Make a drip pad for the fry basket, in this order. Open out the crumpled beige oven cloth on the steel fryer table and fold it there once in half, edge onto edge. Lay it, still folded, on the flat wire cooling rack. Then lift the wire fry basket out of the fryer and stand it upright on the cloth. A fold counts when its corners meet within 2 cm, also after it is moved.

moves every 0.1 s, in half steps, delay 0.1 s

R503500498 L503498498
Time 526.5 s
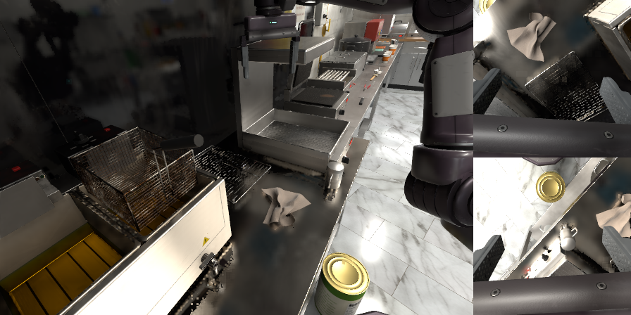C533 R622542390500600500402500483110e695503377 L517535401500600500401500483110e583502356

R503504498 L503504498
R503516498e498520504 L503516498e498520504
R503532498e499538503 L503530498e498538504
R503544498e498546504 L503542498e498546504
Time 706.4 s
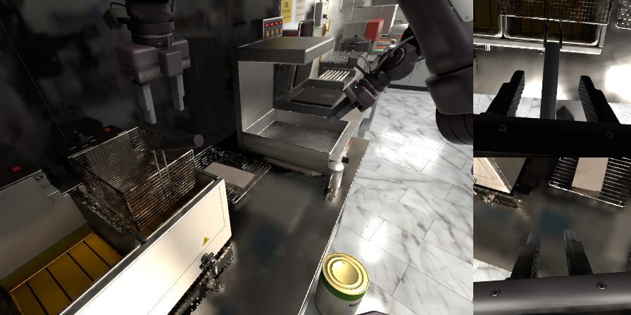C533 R567577416434574511521503598026e686518416 L460540356489599508558500582060e547473348

R586498469 L499556503
R588500468 L498558504500498500500
R589500470 L497554502
R582500471 L496544500500500500467
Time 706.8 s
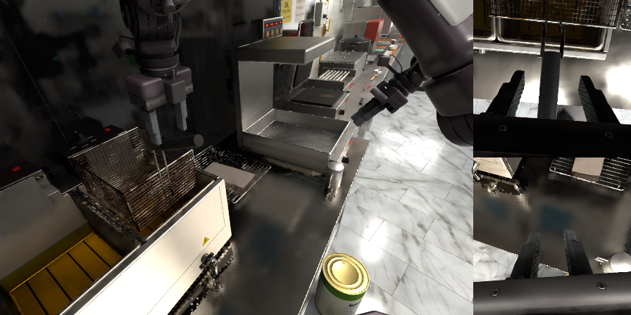C533 R586577410434574512521503598026e703519417 L459553357489599508557500582060e545477354

R575498473 L497536499
R566498478 L500528500500500500460
R549500485e541498488 L502520499501500502460
R529500490e521496492 L502510499501500502460
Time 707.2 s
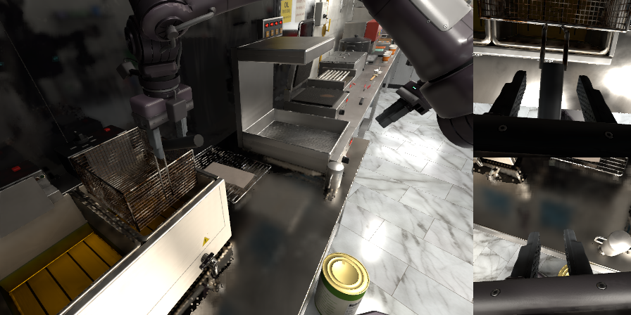C533 R601577405434574512521503598026e718520414 L458560358489599508557500582049e542481357

R513500495e508500498 L502502499500500500460
R505498497e500502500
Re498500501
hold
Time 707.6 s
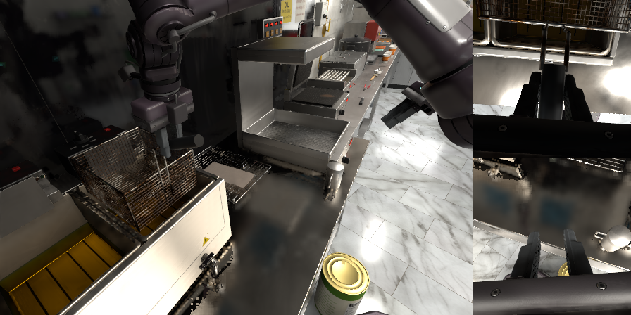C533 R603577404434574511521503598026e722519413 L458561358489599508557500582024e542482357

R502500499
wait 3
R502498499
hold
hold
R502500499 L500492500
L498484501
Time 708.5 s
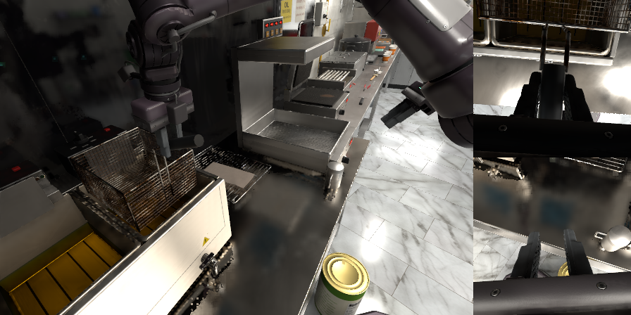C533 R603577404434575511521503598026e722519413 L458561358489599508557500582024e542482358

L493468504
R503498498 L490456506
L490446506
L489444509
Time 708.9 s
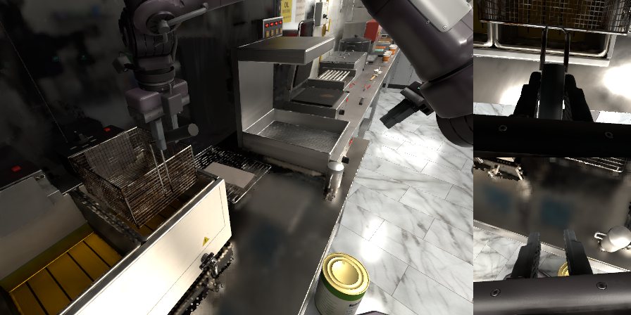C533 R603577405434575511521503598026e722519413 L456556359490599507557500582024e541480354

L485438511
L484436512
L482440513
L482444513
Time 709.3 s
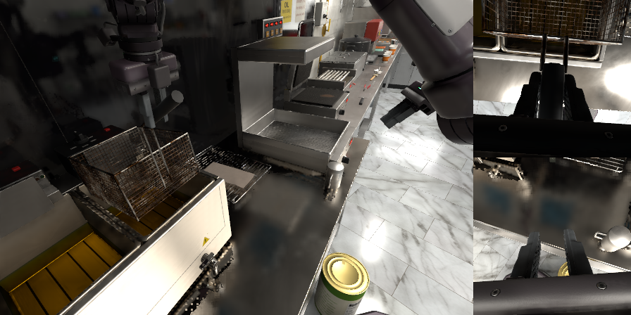C533 R603577405434575511521503598026e722519413 L452544362490599507557500582024e538479345

L484448512
L487450510
L494450506
L501450502
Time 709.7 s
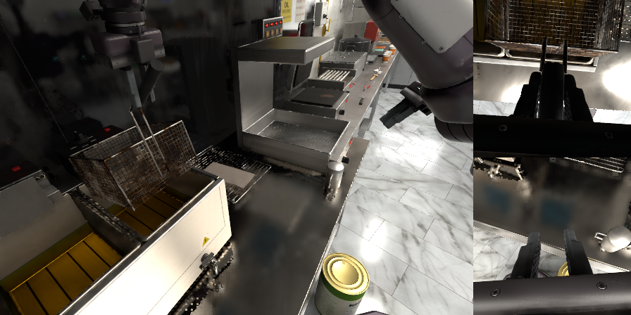C533 R603577405434575511521503598026e722519413 L447534365490599507557500582024e532481336

L508452498
L511454496
L514456492
L516462491
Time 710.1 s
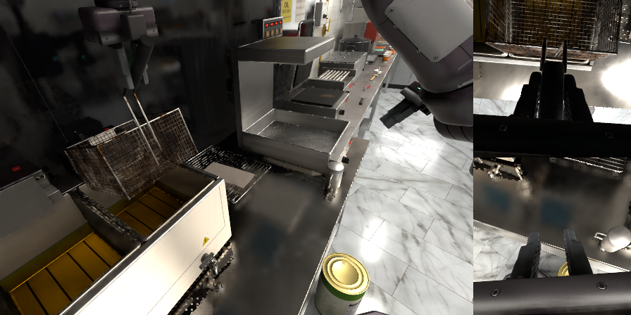C533 R603577405434575511521503598026e722519413 L447525365491599507557500582024e531482332

L518466487504500507500
L524474482
L525480483
L523486487
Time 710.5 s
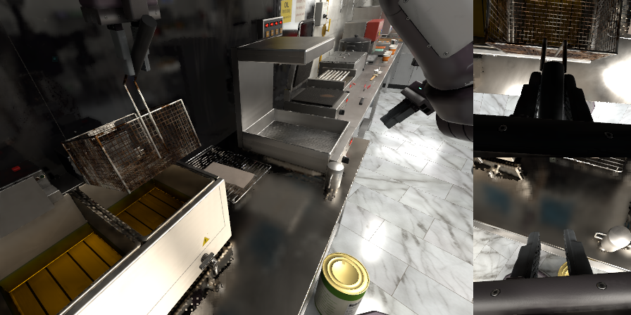C533 R603577405434575511521503598026e722519413 L450519363490599507557500582024e534479329

L514488492503500505500
hold
hold
L502496499503500505500
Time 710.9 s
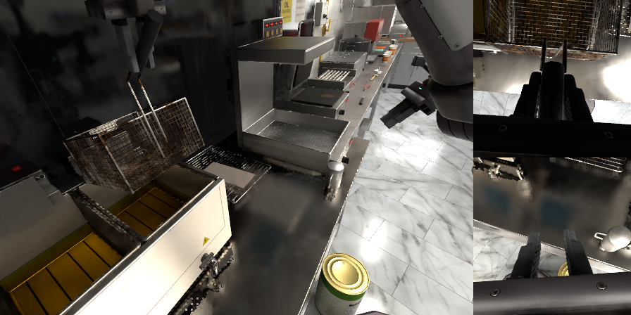C533 R603577405434575511521503598026e722519413 L453518361490599507557500582024e537476329

hold
hold
hold
hold
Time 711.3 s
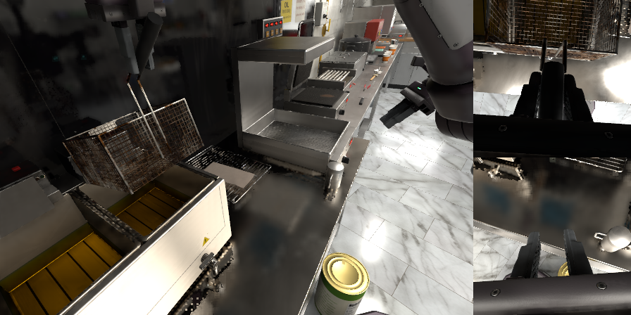C533 R603577405434575511521503598026e722519413 L453518361489599507557500582024e537476330

L503490498
L503488498503500505500
hold
hold
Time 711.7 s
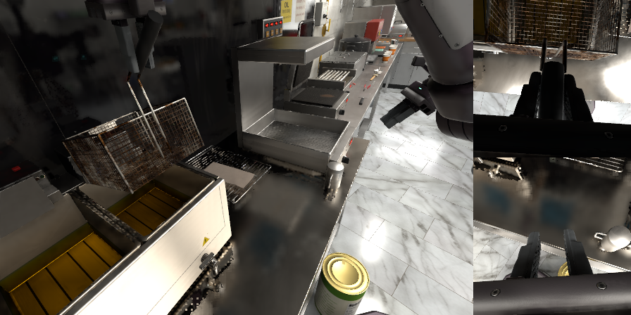C533 R603577405434575511521503598026e722519413 L453518361489599507557500582024e537476329

hold
L512494509
L523494524
L539492547
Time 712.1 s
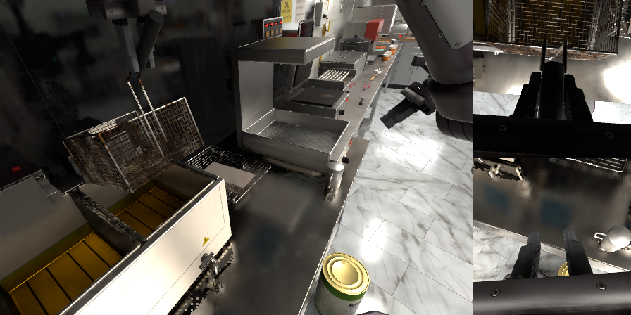C533 R603577405434575511521503598026e722519413 L453518362489599507557500582024e538475330

L550492566
L557492575
L561492578
L560494576
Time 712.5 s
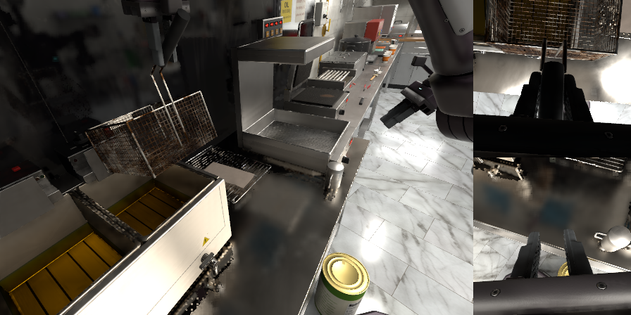C533 R603577405434575511521503598026e722519413 L463518376489599507557500582024e545471338

L557494575
L557496575
L557498578506498506500
L558502577
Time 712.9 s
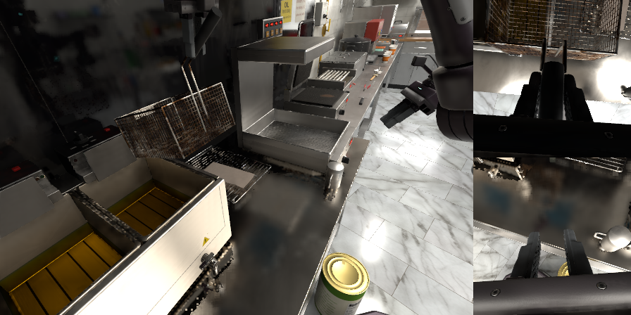C533 R603577405434575511521503598026e722519413 L475519393489599507557500582024e553468346

L559504579505496509500
L558508577505496509500
L555512575507496508500
L544526569506496506500
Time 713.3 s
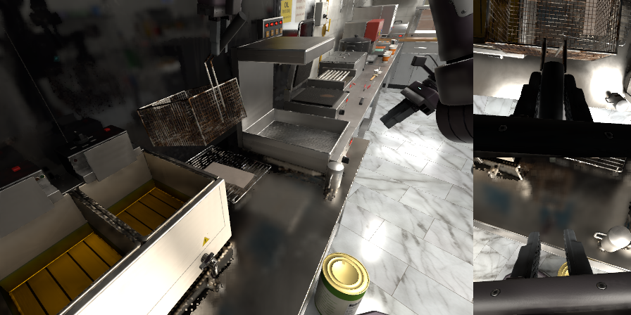C533 R603577405434575511521503598026e722519413 L487521411485598509554501584024e563467354

L532542563
L521558557503498505500
L515568554
L513572550503500505500
